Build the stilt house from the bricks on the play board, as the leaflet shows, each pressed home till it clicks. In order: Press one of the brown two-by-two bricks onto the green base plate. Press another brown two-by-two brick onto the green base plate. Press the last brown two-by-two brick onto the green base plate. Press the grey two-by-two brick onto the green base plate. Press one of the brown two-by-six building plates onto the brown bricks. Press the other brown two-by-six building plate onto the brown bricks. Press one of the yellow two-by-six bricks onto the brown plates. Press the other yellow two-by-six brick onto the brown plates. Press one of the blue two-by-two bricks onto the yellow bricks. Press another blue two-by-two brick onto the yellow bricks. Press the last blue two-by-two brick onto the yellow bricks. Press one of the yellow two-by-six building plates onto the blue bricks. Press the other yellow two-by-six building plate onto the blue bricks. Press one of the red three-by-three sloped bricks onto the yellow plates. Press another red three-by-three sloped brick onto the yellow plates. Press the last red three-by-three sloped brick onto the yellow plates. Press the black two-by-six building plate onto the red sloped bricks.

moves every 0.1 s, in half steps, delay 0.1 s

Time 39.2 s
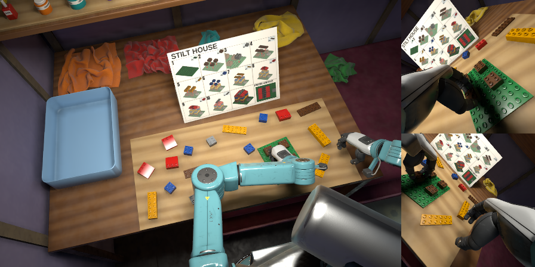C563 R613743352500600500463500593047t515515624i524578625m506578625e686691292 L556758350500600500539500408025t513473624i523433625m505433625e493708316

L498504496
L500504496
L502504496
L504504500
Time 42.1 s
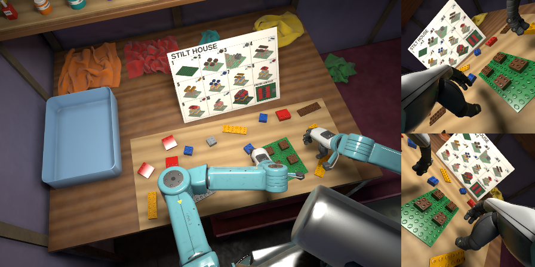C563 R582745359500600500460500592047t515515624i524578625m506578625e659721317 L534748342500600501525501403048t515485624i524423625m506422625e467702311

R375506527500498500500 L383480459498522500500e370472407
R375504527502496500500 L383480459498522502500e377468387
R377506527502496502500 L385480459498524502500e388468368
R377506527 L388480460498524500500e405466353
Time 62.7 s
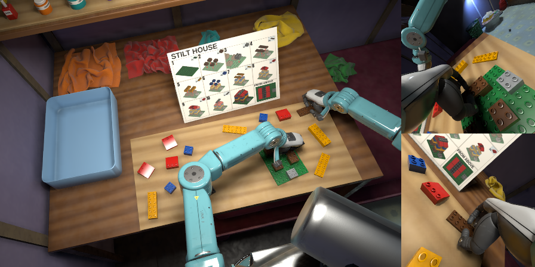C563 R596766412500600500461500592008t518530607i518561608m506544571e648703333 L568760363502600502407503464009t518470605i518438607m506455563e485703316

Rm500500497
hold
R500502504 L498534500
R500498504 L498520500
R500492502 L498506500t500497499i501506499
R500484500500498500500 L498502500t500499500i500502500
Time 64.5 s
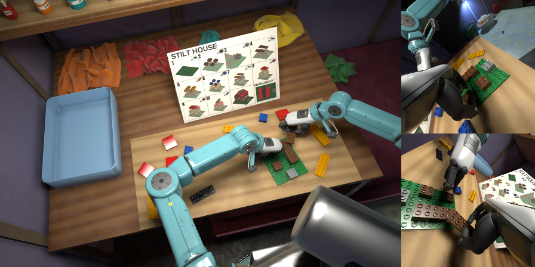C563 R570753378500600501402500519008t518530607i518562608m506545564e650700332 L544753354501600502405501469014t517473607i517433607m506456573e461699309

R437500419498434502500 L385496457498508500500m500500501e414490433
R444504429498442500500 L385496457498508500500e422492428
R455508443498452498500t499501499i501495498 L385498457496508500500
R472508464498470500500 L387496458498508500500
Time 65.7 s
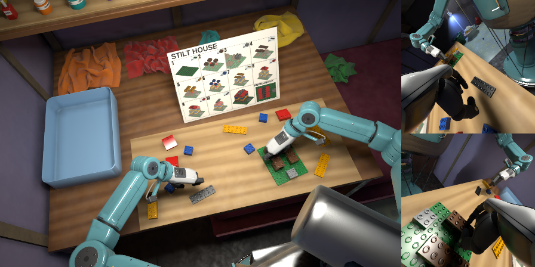C563 R552755357500600500410500457008t518530606i518561608m506544566e636705337 L471750327500600501401500485014t517473607i517433607m506457574e423693260

L389496458498508500500
L402496464498506502500
L418498469498506502500
L447504481
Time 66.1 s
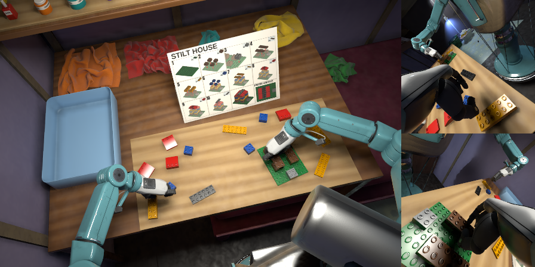C563 R552755357500600500410500457008t518530606i518561608m506544566e636705337 L449749318500600500400500490014t517473607i517433607m506457574e421690250

L473508492
L490508497
L498506498
L500504500
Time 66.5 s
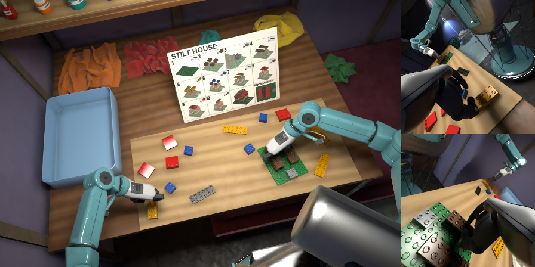C563 R552755357500600500410500457008t518530606i518561608m506544566e636705337 L441750315500600500400500492014t517473607i517433607m506457574e421690248

hold
L500502502
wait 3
Lt501501501i500499503m500500501
Lt501506508i499491511m499499511
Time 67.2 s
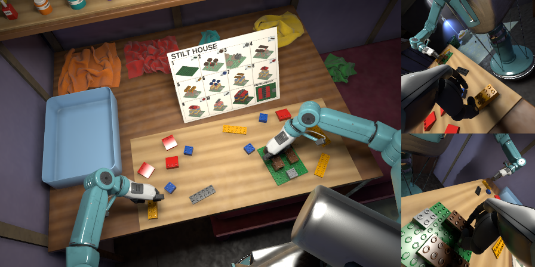C563 R552755357500600500410500457008t518530606i518561608m506544566e636705337 L441751316500600500400500492014t517473607i517433607m506457574e421690249

Lt502520517i501478517m499488533
Lt501529516i505467513m499459547
Lt497532509i505472506m500445540
Lt498521501i505484500m501453519
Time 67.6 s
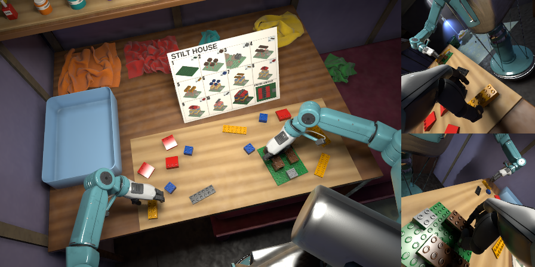C563 R552755357500600500410500457008t518530606i518561608m506544566e636705337 L441751316500600500400500492061t519496624i519405625m505436616e421690249

Lt497510499i503494499m501473503
Lt499504499m501486499
hold
Li501497499
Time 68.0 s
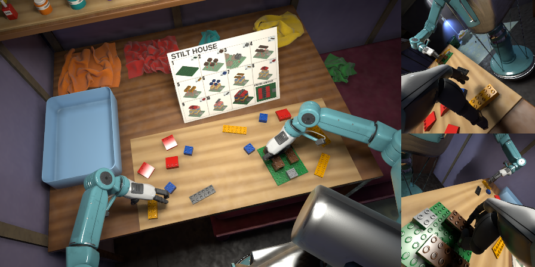C563 R552755357500600500410500457008t518530606i518561608m506544566e636705337 L441751316500600500400500492096t515512623i523397625m506396625e421690249

R500504500500500502500
R500512500500502504500
R500516500500502504500
R498512500
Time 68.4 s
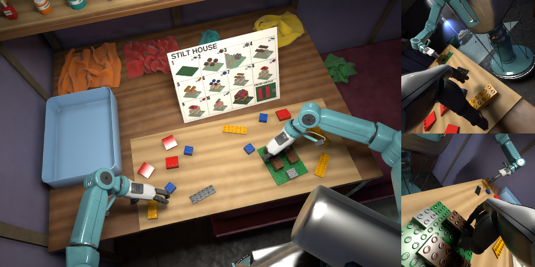C563 R552757357498600500409498458008t518530606i518561608m506544566e636706337 L441751316500600500400500492096t515512623i524395625m506394625e421690249

R498506500
R502502498
hold
R504500502
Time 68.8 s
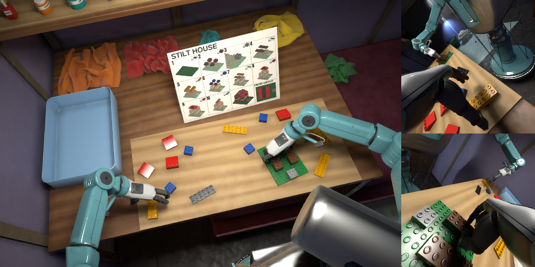C563 R552758356497600500409498458008t518530606i518561608m506544566e636707336 L441751316500600500400500492096t515512623i524395625m506394625e421690249

R500500504e498494502
R498500504e496494502
Re496498502
R498502498
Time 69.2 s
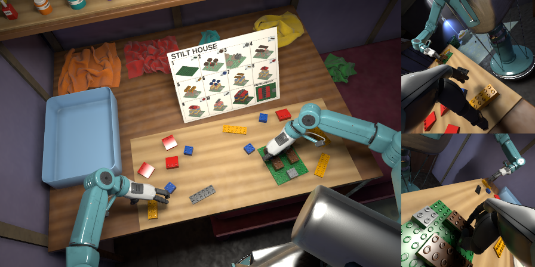C563 R552758357498600500409498458008t518530606i518561608m506544566e636706337 L441750316500600500400500492096t515512623i524395625m506394625e421690249

R500508498
R500518498
R502528498i501496498
R502532498t499502499i501495498
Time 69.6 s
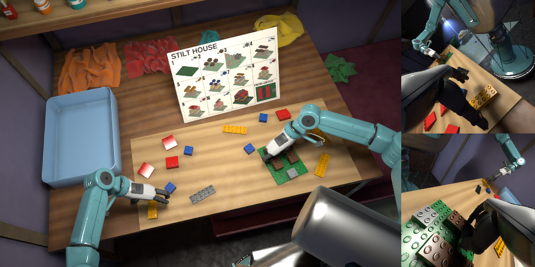C563 R552759357497600500409497458009t518529606i518562607m506544566e636706337 L441750315500600500400500492096t515512623i524395625m506394625e421690249

R502536498t500503499m500501499
R500536498t500504499i501494499m500501498
R500536498i501493499
R498502502500500500500m500500498
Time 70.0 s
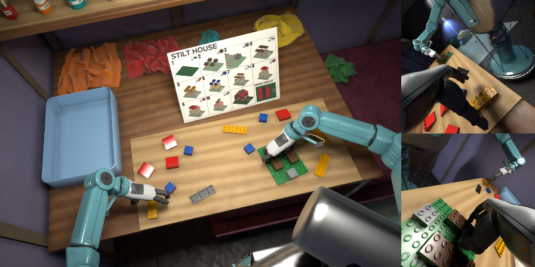C563 R552760357497600501409497458009t518530605i518562606m506545565e636707336 L441750315500600500400500492096t515512623i524395625m506394625e421690249

hold
Rt500504498
hold
L500500500
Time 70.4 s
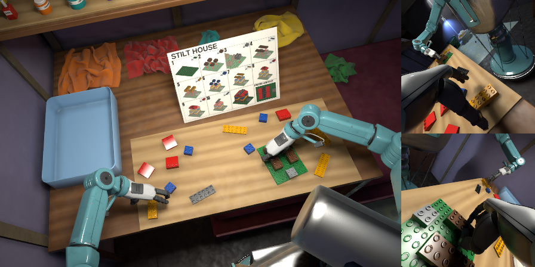C563 R552759357496600501409497459008t518530606i518562608m506545563e636707336 L441750315500600500400500492096t515512623i524395625m506394625e421690249

Ri501493497 Lt500499500i500502500m500501500
Rt500505497i501492496 L500504500t500494501i500507500m500507500
Rt500505498i501493497 L500506498t500488501i500512500m500512500
Rt500502499i500497499 L500506498500498500500t500484501m500512500
R502504500t500499500i501500500 L500506498t500487500i500510499m500512500
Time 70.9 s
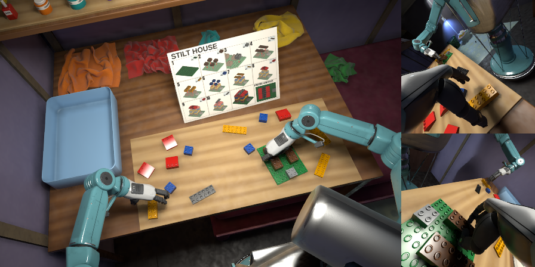C563 R552759357496600501409497459008t518530606i518562608m506545563e636707336 L441751315500600500400500492090t515507624i523404626m506400625e421690249

Ri500501500 L500506498500498500500t500488500i500512500m500512500
Rt500497500i500502500 L500508498500498500500t500488500i500513500m500512500
R500496500t500497500i500503500 L502508498t500493500i500506500m500511500
R502486500t500496501i500504500 L502508498t500495500i500505500m500505500
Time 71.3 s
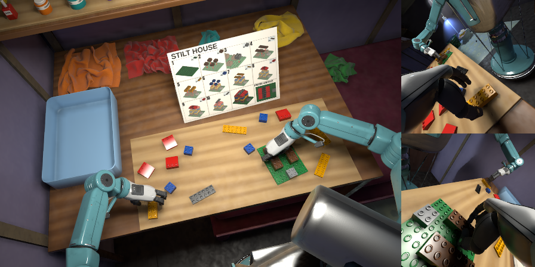C563 R552759357496600501409497459009t518529606i518562608m506545563e636707336 L441752315500600500400500490059t516490624i524418625m506415625e421690248

R517476509t500498500i500504500m500500502 L500518500500498500500t500497500m500504500
R541472520500498498500i499502500m500499505 L500530500t500495500i500503500
R568476532500496498500t500501500i499501500m500500506 L500534498t500501500i501500500m500501500
R589482541498496498500m500500506e541482488 L500528500t500498500i500502500m500502500
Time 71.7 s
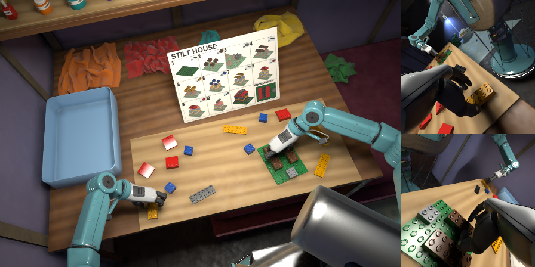C563 R556755359497600501409498458015t518526606i518567608m506544565e639705336 L441756315500600500401500489048t516485624i523422625m506421625e421691248

R601488546498496498500m500500506e541482488 L500518500t500487498i500508499m500507498
R603490548500496498500m500499505e535484488 L500510500t500497500i500503500m500503500
R603490548500494498500e527486488 Lt500494500i500506500m500507500
R603488548500494496500e520484493 Lt500494501i500509501m500510501
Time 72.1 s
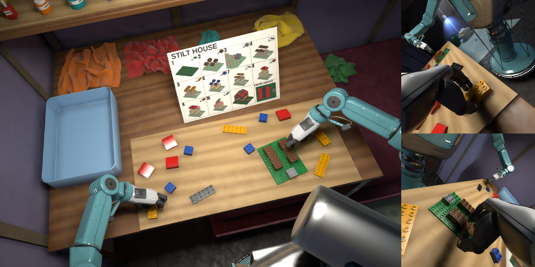C563 R577752369498600500411498455014t518527607i517567608m506544573e648702333 L441761315500600499401500489035t516477624i524428625m506426624e421692249

R593492543500496496500 Lt500491500i500510500m500511500
R580494537 Lt501486497i499506499m500506498
R554498525500498498500 Lt502471490i498511496m500510495
R529504514 Lt504462483i498515494m499514492
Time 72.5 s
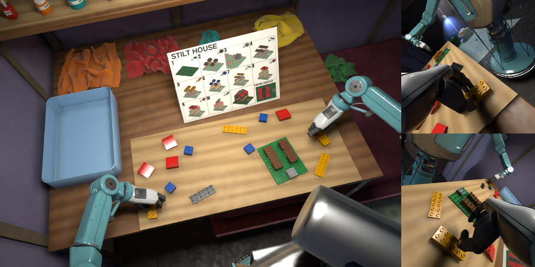C563 R596750378499600500412499453013t518527607i517567608m506543574e651700332 L441761315500600500401500489028t515476625i524433626m506433626e421692249

R510508505 Li498518494m499516493
R502506502 Lt504463484i497521493m499520492
R500504500 Lt504464484i497522493
R500504500
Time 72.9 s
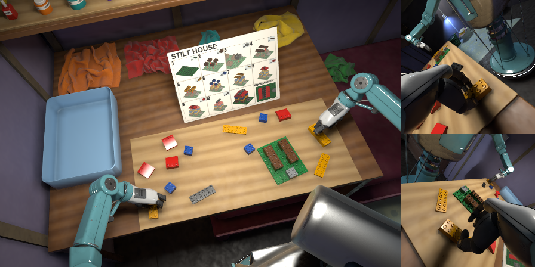C563 R600751380500600500412500452013t518527607i517567608m506543574e651700332 L441761315500600500401500489025t516472624i524431625m506431625e421692249

Lt504465484i498520493m500519492
Lt503466486i498519494m500517493
Lt503468487i498518494
Lt503469488m499516494
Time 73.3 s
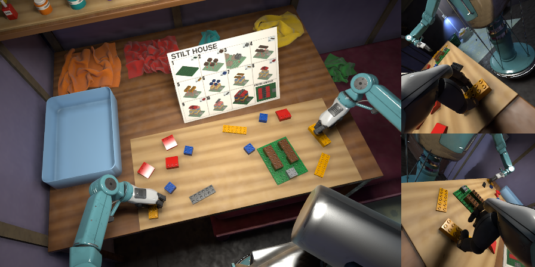C563 R600752380500600500412500452013t518527607i517567608m506543574e651700332 L441761315500600500401500489025t516472624i523432625m506432625e421692249

Lt503470488i498517495
Lt502470489m499515494
Lt502470488m500516494
L502492500t504463484i498521493m500519492
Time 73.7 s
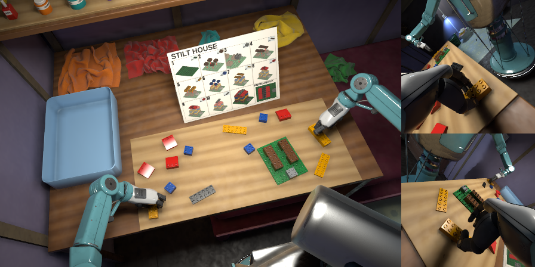C563 R600752380500600500412500452013t518527607i517567608m506543574e651700332 L441761315500600500401500489025t516472624i523432625m506432625e421692249

L504480502500498500500t504463483
L521466511500490500500
L547456521500478500500
L578462536500464500500
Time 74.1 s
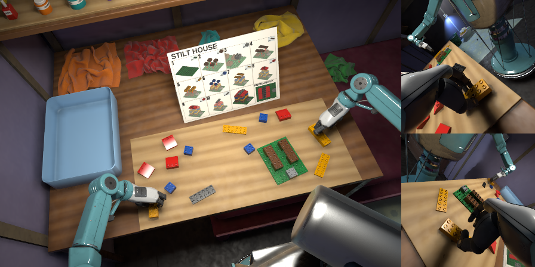C563 R600752380500600500412500452013t518527607i517567608m506543574e651700332 L443757316500600500401500486025t516472624i524432625m507432625e421691248

L599478544500454500500
L605490548500452500500
L603494546502454498500
L597496542502456498500e504504536
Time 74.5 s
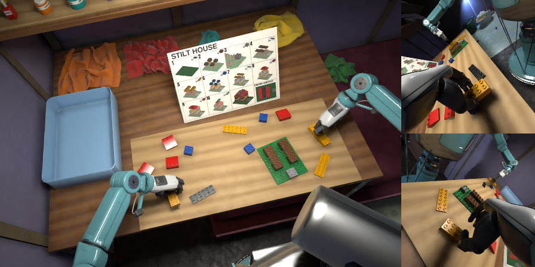C563 R600752380500600500412500452013t518527607i517567608m506543574e651700332 L462751324499600499410498457025t516472624i524432625m507432625e421691250

L588496539502460498500e507504544
L584496539502462500500e511508553
L584498537500462500500e516512563
L584498537500460498500
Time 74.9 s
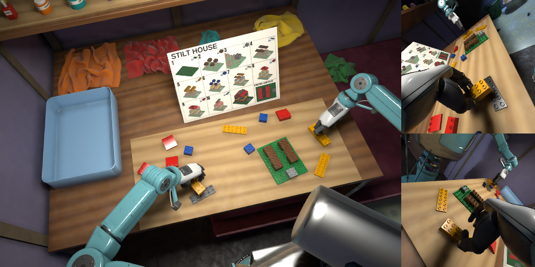C563 R600751380500600500412500452013t518527607i517567608m506543574e651700332 L481750333499600499426499432025t516472624i524432625m507432625e423693259

L584498539502460498500
L593496543502456500500
L603496548500452500500
L611496552500448500500
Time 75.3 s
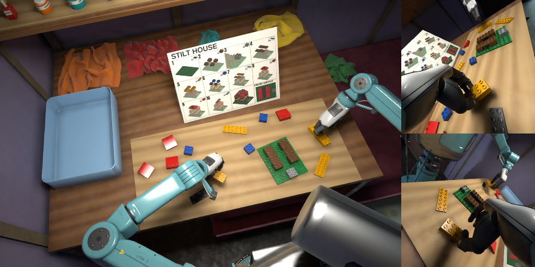C563 R600751380500600500412500452013t518527607i517567608m506543574e651700332 L499750341500600499449499414025t516472624i524432625m507432625e429697276

L615496551500446500500e605526620
L615496551502446500500e623518613
L615496553502446500500e638514598
L613496554500446500500e651512583
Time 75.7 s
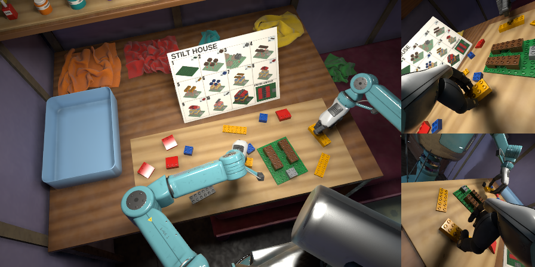C563 R600752380500600500412500452013t518527607i517567608m506543574e651700332 L524749352500600499485499401025t516472624i524432625m507432625e451703301

L613498552500446502500e658506565
L605500546500450502500e653500545
L593500541500458502500e636480528
L564504528502470500500e597476514
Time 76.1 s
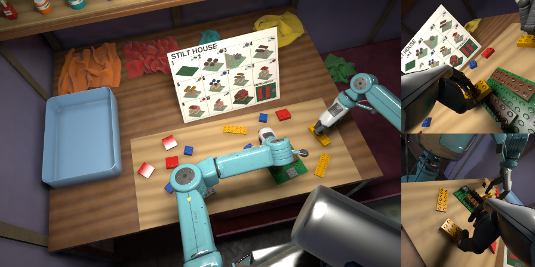C563 R600752380500600500412500452013t518527607i517567608m506543574e651700332 L547748363500600499524499403025t516472624i524432625m507432625e483704316

L533508516502482500500e554488505
L512510507
L502508502
hold
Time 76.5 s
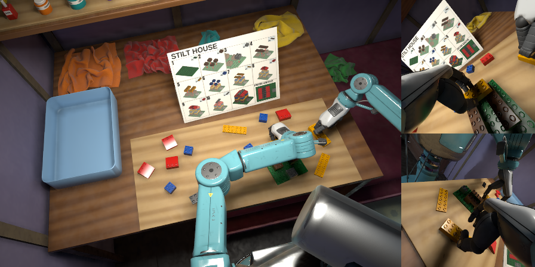C563 R600752380500600500412500452013t518527607i517567608m506543574e650700332 L557749367500600500538500408025t516472624i524432625m507432625e497701317

L498504500
hold
hold
hold
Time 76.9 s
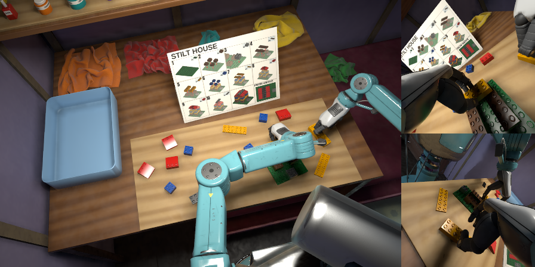C563 R600752380500600500412500452013t518527607i517567608m506543574e651700332 L557750367500600500538500407025t516472624i524432625m507432625e497702317

Ri500501501
Rt500496506i499506508m499500507 Lt505463483m498520491
Rt500485515i500519516m499504525
Rt500471517i502531516m499529545
Rt501467511i506528509m500553543
Rt498476503i506519501m500553527
